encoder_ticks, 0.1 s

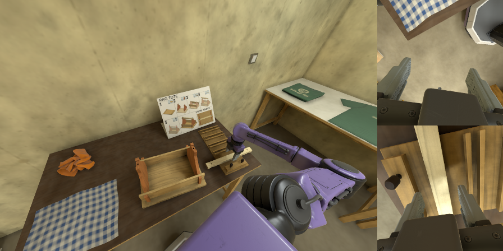R joints 119 120 46 114 -82 -94 -43, 297 -525 59, 0 0 -100, 96 -29 0, 58. L joints 106 102 93 131 -31 -134 30, 330 400 300, 0 0 -100, -77 -64 0, 94. Torso joints 825. Base. Head -38 44. Camera 115 -50 725, 57 -44 -69, -61 -79 0
3397,3411,2567,3347,1112,974,1558,58,3254,3213,3101,3543,1697,521,2389,94,825,0,0,2048,1617,2549

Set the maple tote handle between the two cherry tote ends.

3406,3401,2524,3331,1083,1018,1542,58,3254,3212,3101,3543,1698,521,2389,94,825,0,0,2048,1617,2549
